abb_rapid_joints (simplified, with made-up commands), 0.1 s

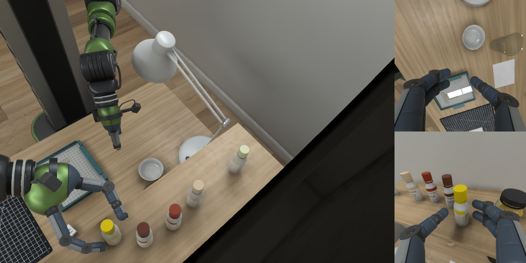R joints 12 39 72 68 -81 37, 842 -213 450, 88 30 -36, 33 -94 3, 43, tips 0 -31 146, 12 30 147, -12 30 147. L joints -31 12 92 -8 -60 -171, 553 -47 186, 8 -1 -100, 92 -39 8, 36, tips 0 27 145, 12 -26 147, -12 -26 146. Torso joints 739. Camera 1001 -226 983, -34 41 -84, 65 75 11
T_ROB_R: MoveAbsJ [12.1,38.6,71.6,68.0,-80.7,36.8], v10, fine, tool0;
T_ROB_R: g_MoveTo 43.5;
T_ROB_R: Set_thumb [0.0,-30.6,145.6];
T_ROB_R: Set_index [11.5,30.0,147.0];
T_ROB_R: Set_middle [-11.5,30.0,147.0];
T_ROB_L: MoveAbsJ [-31.4,11.6,92.0,-7.6,-59.5,-170.8], v10, fine, tool0;
T_ROB_L: g_MoveTo 36.3;
T_ROB_L: Set_thumb [0.0,27.2,145.4];
T_ROB_L: Set_index [11.5,-26.1,146.8];
T_ROB_L: Set_middle [-11.5,-26.3,146.3];
Set_torso [739.1];

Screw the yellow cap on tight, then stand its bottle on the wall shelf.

T_ROB_R: MoveAbsJ [12.8,36.8,75.0,68.1,-81.9,38.1], v150, fine, tool0;
T_ROB_R: g_MoveTo 50.1;
T_ROB_R: Set_thumb [0.0,-34.0,146.0];
T_ROB_R: Set_index [11.5,33.3,147.0];
T_ROB_R: Set_middle [-11.5,33.2,147.0];
T_ROB_L: g_MoveTo 36.7;
T_ROB_L: Set_thumb [0.0,27.3,145.4];
T_ROB_L: Set_index [11.5,-25.9,146.9];
T_ROB_L: Set_middle [-11.5,-26.7,146.3];
